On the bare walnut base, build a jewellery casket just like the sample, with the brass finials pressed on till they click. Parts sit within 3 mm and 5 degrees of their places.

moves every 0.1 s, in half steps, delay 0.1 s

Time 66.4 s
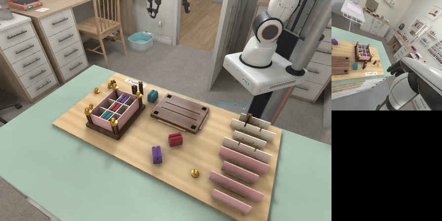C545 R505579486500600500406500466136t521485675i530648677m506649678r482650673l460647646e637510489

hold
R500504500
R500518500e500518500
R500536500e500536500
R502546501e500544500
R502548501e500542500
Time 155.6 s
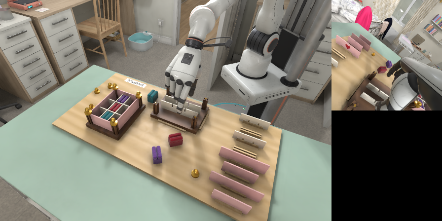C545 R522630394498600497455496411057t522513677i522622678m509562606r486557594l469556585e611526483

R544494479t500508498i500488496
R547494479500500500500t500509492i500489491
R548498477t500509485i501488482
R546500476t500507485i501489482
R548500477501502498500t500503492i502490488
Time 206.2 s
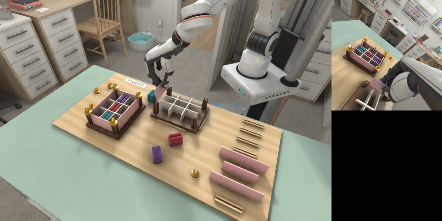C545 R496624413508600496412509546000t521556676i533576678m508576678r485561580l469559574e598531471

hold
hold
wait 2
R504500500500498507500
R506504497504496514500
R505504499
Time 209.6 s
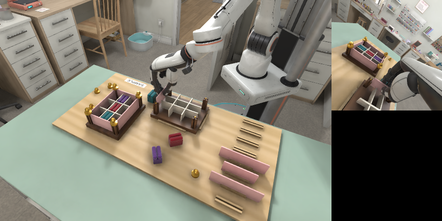C545 R497634413495600504412494546000t521556676i533576678m508576678r485561580l469559576e599531467

R502520501
R501516503
R502512501
hold
R501500503
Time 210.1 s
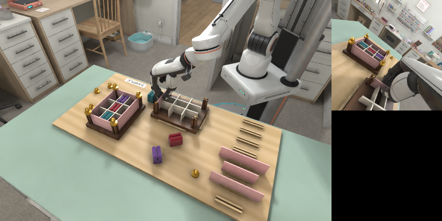C545 R497639412495600504412494546000t521556676i533576678m508576678r485561580l469559576e597532466

R501498503
hold
hold
Rt501507498i499497499m500497499l500499501
Rt500499500i500499500m500499500l500500501
Ri500501500m500501500l500501500
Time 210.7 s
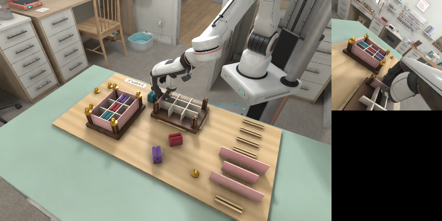C545 R497639412495600503412494546000t521555676i533576678m508576678r485561580l468558576e597532466

Rt500498500i500502500m500502500l501501500
Rt500499500i500503500m500503500
Rt500498500i500503500m500503500
Rt500497500i500504500m500504500r500499502l501499501
Rm500504500r501497505l501498504
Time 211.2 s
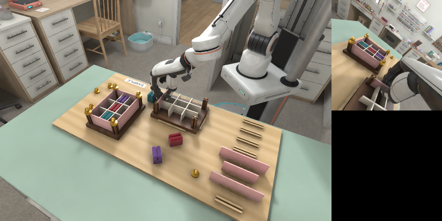C545 R497639412495600503412494546006t521552676i533580678m508580678r485562579l468559576e597532466

Ri500503500r501495506l501499504
Rr500499506
Ri501501500r500499505l501500502
Rl500500502
Rr500500503l500500502
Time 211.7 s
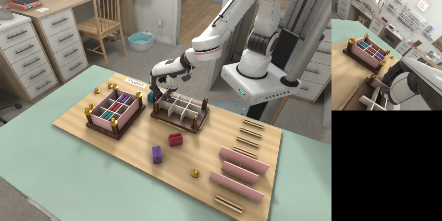C545 R497639412495600503412494546011t521550676i533583678m508583678r486558588l469558581e597532466

Rr500500503l500499502
Rr500500503
R501488503r500500503l501499501
R501470503r500500503l501499501
R506454494499496502500
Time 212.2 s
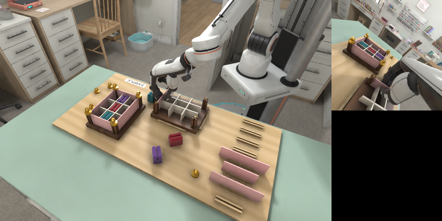C545 R497638413495600503412494546011t521550676i534583678m508583678r486558592l469556583e598532467

R516448477500488500500l501499501
R528456459500480500500
R537466443498472499500
R542480434499466497500
R544484431499464497500
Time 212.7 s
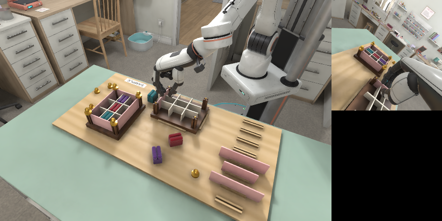C545 R503627402494600502405494530011t521550676i534583678m508583678r486557594l470555584e604530469

R545488429498466499500
R544492431498466499500
R545494429499464497500
R544494431498466496500
R544496431497466498500
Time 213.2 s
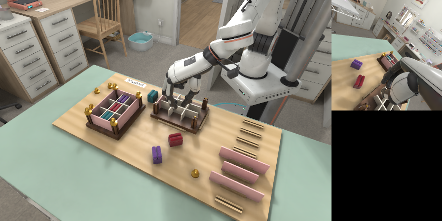C545 R515625382495600502400495498011t521550676i534583678m508583678r486557594l470555584e606529468

R544496431497466498500
R545498429497464498500
R543498430498464496500
R543500430499466497500
R544500428498466499500
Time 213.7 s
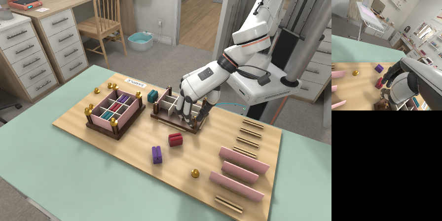C545 R527624362497600500406497466011t521550676i534583678m508583678r486557594l470555584e607531464

R545504429497464498500
R544502431497466498500
R545504429498466496500
R545506429498466496500
R543508430498466499500
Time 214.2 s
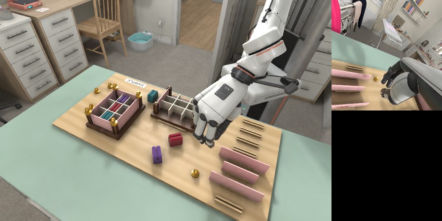C545 R539626342498600500422499438011t521550676i534583678m508583678r486557594l470555584e605534456

R542510432498466499500
R539512437497468498500
R535514444498472496500
R531516451498476496500
R526518459498480499500
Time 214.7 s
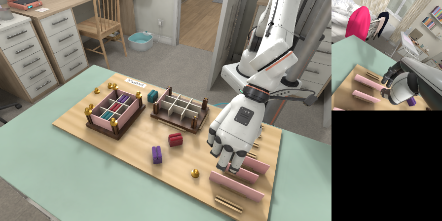C545 R549629324499600501443500418011t521550676i534583678m508583678r486557594l470555584e603540446

R519520472498486499500
R512520484497490498500
R507516492
hold
hold
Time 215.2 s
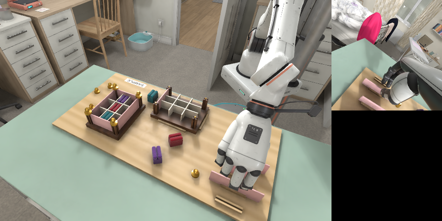C545 R553634318500600500452500412011t521550676i534583678m508583678r486557594l470555585e602542442

hold
hold
hold
R499512502
R498526503
R498534503
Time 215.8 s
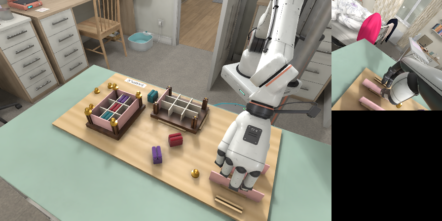C545 R553636318500600500452500412011t521550676i534583678m508583678r486557594l470555584e601543441

R501530503499500502500
R501524503
R501518503
R501508503
hold
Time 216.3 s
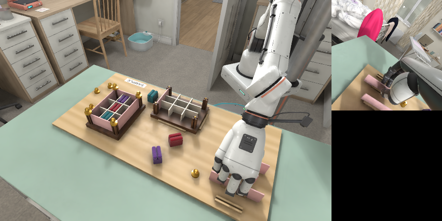C545 R552644318500600500452500412011t521550676i534583678m508583678r486557594l470555584e601544440

hold
hold
Rt500502500i500497500m501496499
Rt500504500i500495500m501494499
Ri500495500
Rt500504500i500494500m500495500
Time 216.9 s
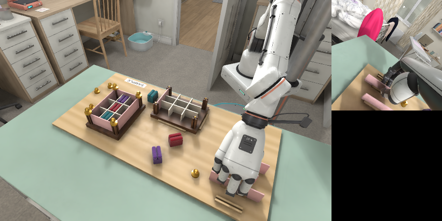C545 R553644318500600500452499412005t521553676i534580678m509579678r486557594l470555584e601544440

Rt500504500i500495500m500495500
Rt501500500i499499500m499500500
Rt501506498i499498499m499499499r500500498l500500499
Rt501512496i498496498m499496497r500500496l501500496
Rt501515495i499494497m500494497r500500496
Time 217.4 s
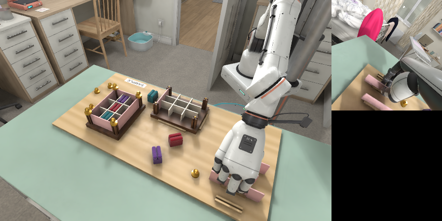C545 R553644318500600500452499412001t521554676i534576678m509577678r486557593l470555584e601544440

Rt501513495r500500496l501501496
Rt501513496i499493498m500493497r500500496l501501496
Ri498493498r500500496
Rr500501496l500501497
R501494503m499493497r499501496l500501497
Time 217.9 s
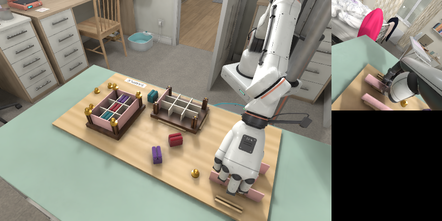C545 R553644318500600500452499412000t521556676i534576678m509576678r486557587l471557578e601544440

R501480503
R497462505501500498500r499501496l500501497
R489446519
R480440535
R468440555503498499500r500502498l500501498
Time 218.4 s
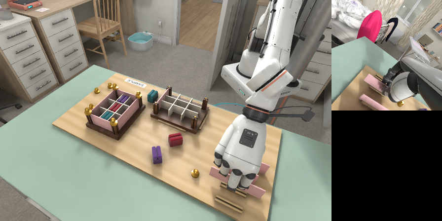C545 R551636321500600500452500412000t521556676i533576678m509576678r486558581l469558573e601541445

R456448572
R450458579
R449466581503500499500r500502499
R447470585504500498500
R446474586
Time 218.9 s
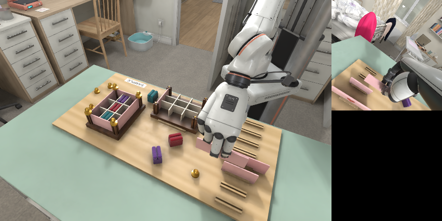C545 R539624340500600501453501412000t521556676i533576678m509576678r486561579l469559572e601534459

R445478588504500498500
R446484589505498499500
R444488590505498499500
R445490588505500499500
R446494586505500499500
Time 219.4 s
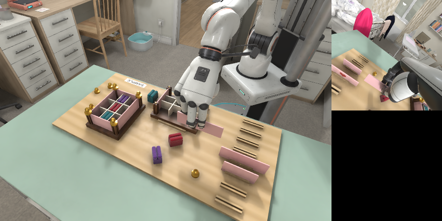C545 R524619364502600503453504412000t521556676i533576678m509576678r486561579l469559572e601530469

R447496585
R453502574
R459506567504500498500
R466510554
R475514543
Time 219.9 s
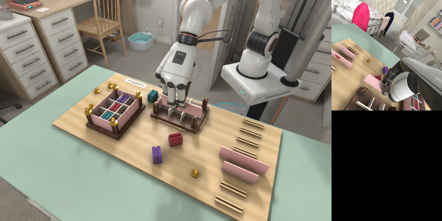C545 R512620384504600505454507412000t521556676i533576678m509576678r486561579l469559572e599530474

R485518526
R495518513
R499512506
Rt500513496
hold
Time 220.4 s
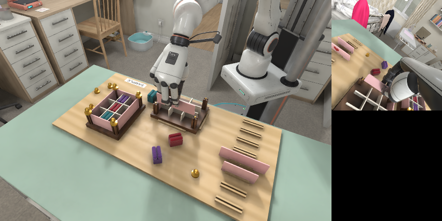C545 R509624389504600506454507412000t521556676i533576678m509576678r486561579l469559572e598530474

hold
Rl501499502
hold
Rl501499502
Rl501499503
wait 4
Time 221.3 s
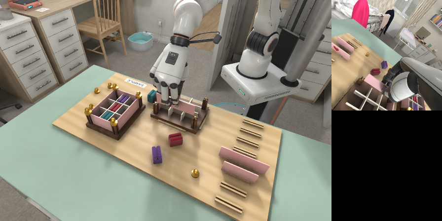C545 R509624389504600506454507412000t521556676i533576678m509576678r486562580l469557575e598530474

hold
R501500503498498503500
R502504504495498504500
R501504503496500502500
R502504501
R500504500
R500506500
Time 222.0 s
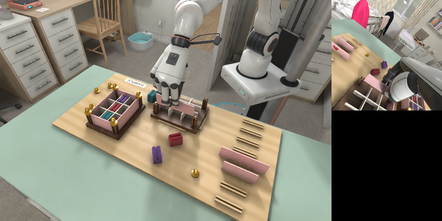C545 R509625389502600504454505411000t521556676i533576678m509576678r486562580l469557575e599530475

R501506503496500502500
R501506505
R503502506496500502500
hold
hold
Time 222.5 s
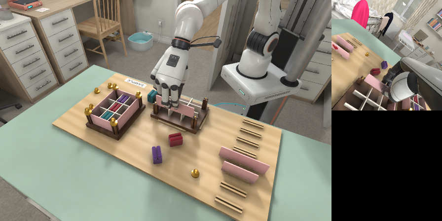C545 R509627389501600502454502411000t521556676i533576678m509576678r486562580l469557575e599529475

hold
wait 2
R502502504494500503500
R503508506488500505500
R504512509488500505500
R503512506492500502500
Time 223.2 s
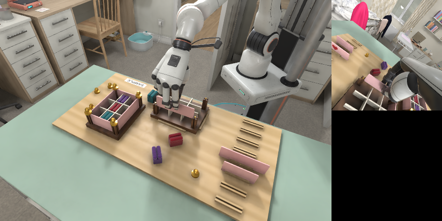C545 R509629389498600497454496411000t521556676i533576678m509576678r486562580l469557575e601529477

R502516504497500501500
R499520502503500499500
R499524502
R501526503
R502522504
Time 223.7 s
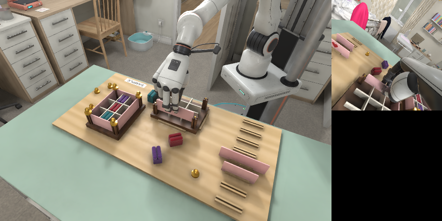C545 R509634389498600496454496411000t521556676i533576678m509576678r486562580l469557575e599529476

R502520504
R501516503
R501512503
R502504501
R502500501
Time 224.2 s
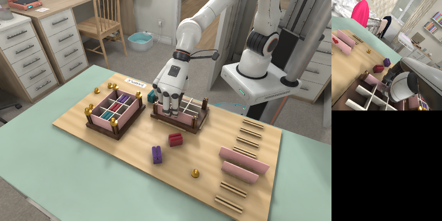C545 R509639389498600496454496411000t521556676i533576678m509576678r486562580l469557575e597530475

hold
R501498503
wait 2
Rt500508497i499496498m500496498l500500502
Rt500502500i500499500m500499500l500500501
Rt500499500i500501500m500501500l500500499
Rt500499500i500501500m500502500l501500499
Rt500498500i500502500m500502500
Rt500498500i500503500m500503500
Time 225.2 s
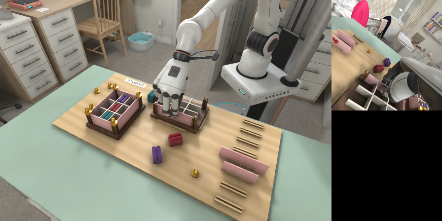C545 R509639389498600496454495411003t521553677i533578678m509578678r486561579l469557575e597530475

Rt500495500i500506500m500505500r500499502l501500502
Rt500497500i500504500r500495505l501498504
Ri500503500r500499507l501497504
Rr500499505l501498504
Rr500499503l501499503
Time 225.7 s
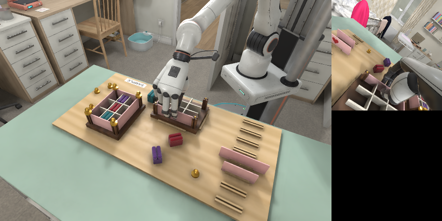C545 R509639389498600496454495411012t521550677i533583678m509583678r486559586l469555580e597530475

Rr499501505
Rr499501505l501500502
Rr500501504l501500502
Rl500501502
R501492503r500499502
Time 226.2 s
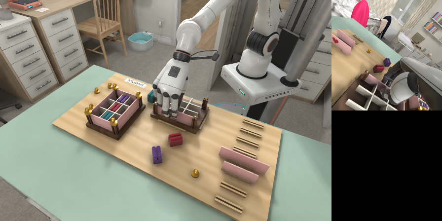C545 R509639389498600496454495411012t521550677i533583678m509583678r486559591l470554583e597530475

R501476503l500501501
R505458496r500499501
R518450480r500499501
R536454461r500499501
R555466441503500499500
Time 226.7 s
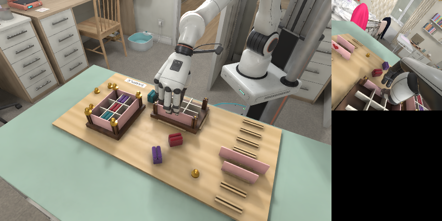C545 R512630385498600496454495411012t521550677i533583678m509583678r486558593l469555584e602529476

R565478427
R571486421
R570492423500500500500
R570496423501502498500
R570498423
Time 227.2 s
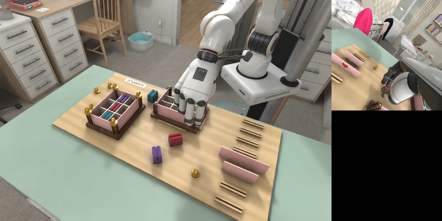C545 R530627364498600499453498412012t521550677i533583678m509583678r486557594l469555584e605529471

R570500423500500500500
R570502423
R568506426501500498500
R567510428
R559512435
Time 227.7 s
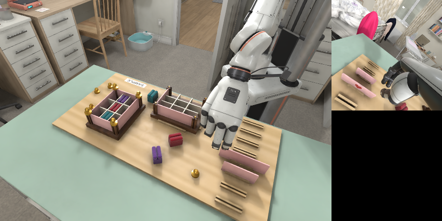C545 R548629342499600501453500412012t521550677i533583678m509583678r486557594l469555584e606532461

R551514444498500499500
R541516457
R532520468
R521520480
R510516490
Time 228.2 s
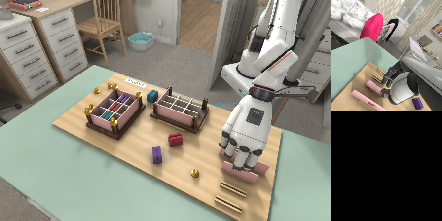C545 R558634330499600501453500412012t521550677i533583678m509583678r486557594l469555584e606535453

R504508498
hold
hold
hold
hold
R501510503
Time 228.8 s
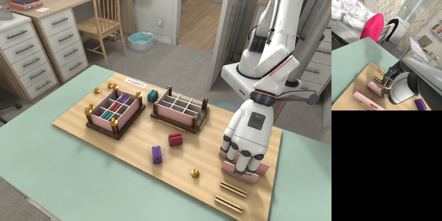C545 R559635330499600500453500412012t521550677i533583678m509583678r486557594l469555584e606536452

R501522503500502500500
R501530503
R502530501
R502526501
R499516502
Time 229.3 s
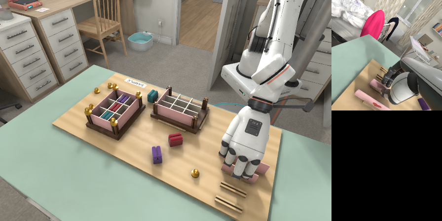C545 R559643330499600500452500412012t521550677i533583678m509583678r486557594l469555584e605537449

R501506503
R501500503
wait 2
Rt501505500i500494500m500495500
hold
Rt500505500i500494500m500495500
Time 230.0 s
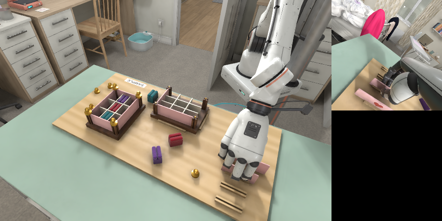C545 R559644330499600500452500412007t521552677i534581679m509581678r486557594l469555584e605537449

Rt500505500i500494500m500494500
Rt500501500i500498500m500499500
Rt501506498i499497498m499498498r500500499l501500499
Rt501512495i499495497m499496497r500500496l501501496
Rt502515495i498493497m499494497
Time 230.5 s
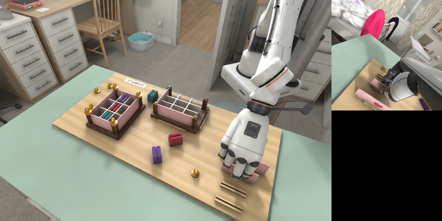C545 R559644330499600500452500412001t521555677i533577678m509577678r486557593l470555584e605537449

Rr500500496l501501496
R501488503i498492497m500493497r500500496l501501497
R501470503r500500496l501501497
R497452510500494500500r500501496l500501497
R493442524501484498500m499494497r500501496l500501497
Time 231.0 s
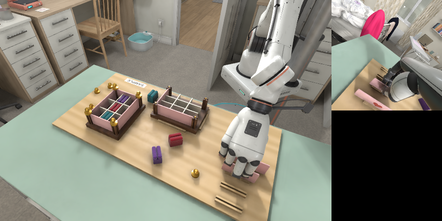C545 R559640330499600500453500412000t521556676i533576678m509577678r486557587l470557578e606536451

R485444538501476498500
R481452545501470498500r500501496l500501497
R481462549503466499500
R483468550504464498500
R483472550504464498500r499502498l500501498
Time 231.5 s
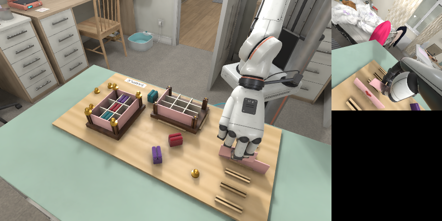C545 R555628340499600501477501403000t521556676i533576678m509577677r486559581l469559574e605532461

R481476549504466498500
R482478552504466498500
R482480552504464498500
R480482551503464499500
R480484551503466499500
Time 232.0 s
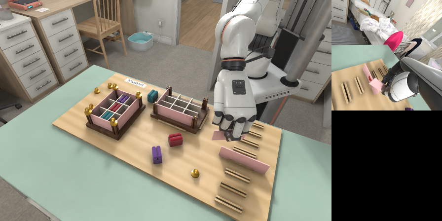C545 R550622353499600503510503401000t521556676i533576678m509577677r486560580l469560572e602531465

R482486552504466498500
R482488552504466498500
R483490550505466499500
R483490550504464500500
R482492552504464500500
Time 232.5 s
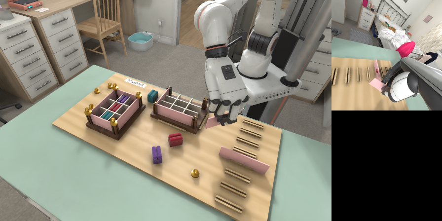C545 R546618367497600504541505409000t521556676i533576678m509577677r486560580l469560572e598532466

R482494552505466499500
R482496552505466499500
R480498551504466500500
R482500552504466500500
R483502550504466500500
